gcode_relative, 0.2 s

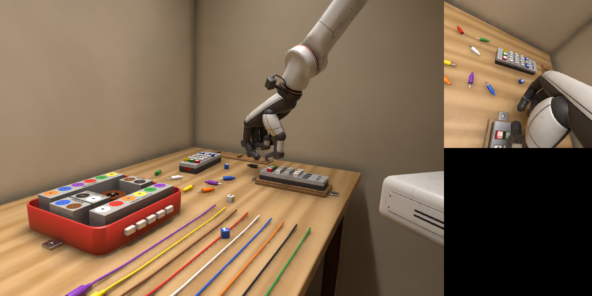R 554 231 52, -13 -4 -99, 93 34 -13, 11, tips 24 43 155, 25 90 156, 9 61 105, -14 57 94, -30 56 84. Base. Camera -249 635 281, 92 -32 -21, -32 -95 3

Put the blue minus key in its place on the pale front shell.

G91 G1 X4.4 Y13.9 Z-0.1 A-0.5 B0.5 C-2.7 S11.4
